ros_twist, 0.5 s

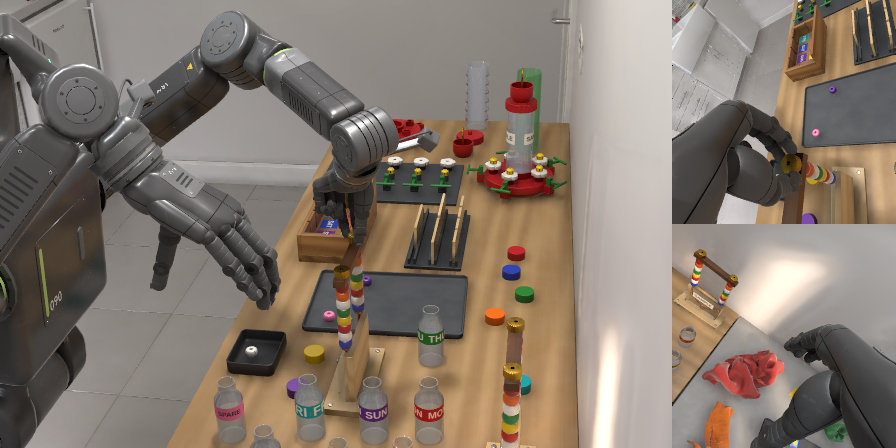R 436 -303 432, 0 0 -100, 100 0 0, 96, tips 15 -12 123, 21 106 124, 4 106 125, -13 107 122, -28 104 102. L 488 165 248, -1 0 -100, 50 -87 0, 17, tips 15 -30 125, 24 -61 126, 6 -61 125, -10 -41 66, -22 -39 59. Base. Camera 745 -1081 914, -20 87 -46, 98 20 -5

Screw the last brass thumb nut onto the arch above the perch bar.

right_twist: {linear: {x: 0.000, y: 0.000, z: 0.000}, angular: {x: 0.00, y: 0.00, z: 0.00}}
right_gripper: {position: 0.096}
right_thumb: {thumb_x: 0.000, thumb_y: 0.000, thumb_z: 0.000}
right_index: {index_x: 0.000, index_y: 0.000, index_z: 0.000}
right_middle: {middle_x: 0.000, middle_y: 0.000, middle_z: 0.000}
right_ring: {ring_x: 0.000, ring_y: 0.000, ring_z: 0.000}
right_little: {little_x: 0.000, little_y: 0.000, little_z: 0.000}
left_twist: {linear: {x: 0.001, y: -0.002, z: -0.001}, angular: {x: -0.01, y: 0.00, z: -0.82}}
left_gripper: {position: 0.000}
left_thumb: {thumb_x: 0.004, thumb_y: -0.029, thumb_z: -0.010}
left_index: {index_x: -0.002, index_y: 0.015, index_z: -0.006}
left_middle: {middle_x: -0.002, middle_y: 0.016, middle_z: -0.008}
left_ring: {ring_x: 0.000, ring_y: 0.000, ring_z: -0.009}
left_little: {little_x: 0.001, little_y: 0.000, little_z: -0.006}
cmd_vel: {linear: {x: 0.000, y: 0.000}, angular: {z: 0.000}}
